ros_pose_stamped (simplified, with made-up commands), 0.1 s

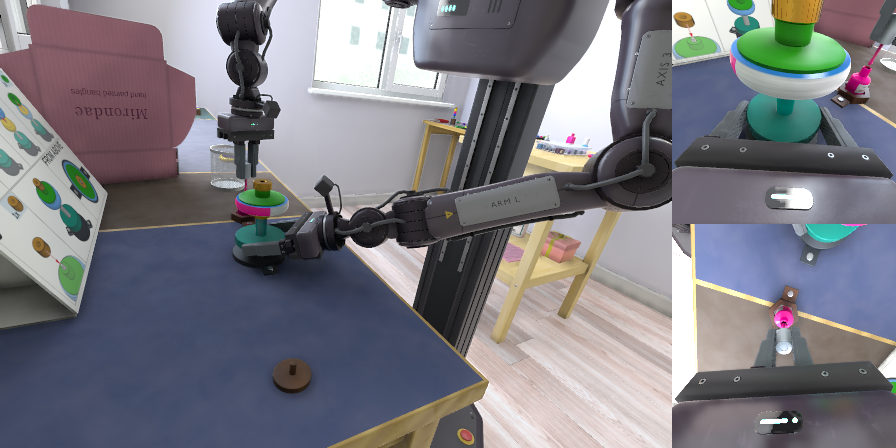R 396 -288 955, 0 1 -100, 98 19 0, 18. L 442 -126 877, 60 -74 -31, -78 -63 0, 90. Base. Camera 720 385 1173, -61 -68 -40, -77 62 12
right_pose: {position: {x: 0.3963, y: -0.2885, z: 0.9548}, orientation: {x: -0.637, y: -0.770, z: -0.006, w: 0.004}}
right_gripper: {position: 0.0182}
left_pose: {position: {x: 0.4417, y: -0.1257, z: 0.8774}, orientation: {x: 0.730, y: -0.350, z: 0.530, w: 0.251}}
left_gripper: {position: 0.0897}
base: {forward: 0.0000, left: 0.0000, turn_left: 0.000}

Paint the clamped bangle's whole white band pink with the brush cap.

right_pose: {position: {x: 0.3969, y: -0.2739, z: 0.9739}, orientation: {x: -0.637, y: -0.770, z: -0.012, w: -0.010}}
right_gripper: {position: 0.0123}
left_pose: {position: {x: 0.4415, y: -0.1268, z: 0.8775}, orientation: {x: 0.730, y: -0.349, z: 0.530, w: 0.253}}
left_gripper: {position: 0.0839}
